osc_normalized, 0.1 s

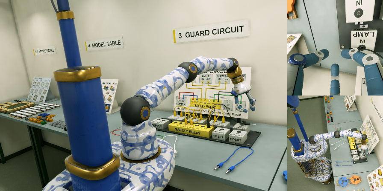R 694 -231 896, -1 -37 -93, 60 75 -30, 29, tips 0 -23 146, 19 11 146, -20 12 146. Base. Camera -563 -576 1322, 74 63 -24, 62 -78 -12

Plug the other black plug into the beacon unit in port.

[0.008, 0.019, -0.010, -0.052, 0.044, 0.086, 0.59, 0.000, 0.000, 0.000, 0.000, 0.000, 0.000, 0.000, 0.000, 0.000, 0.000, 0.000, 0.000]
